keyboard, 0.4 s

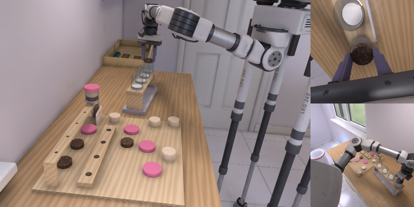R -9 336 1260, 0 100 0, -97 0 24, 42. Base. Camera 515, 3 42 91, 100 -7 0

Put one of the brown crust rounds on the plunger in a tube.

> d1 s1 z15
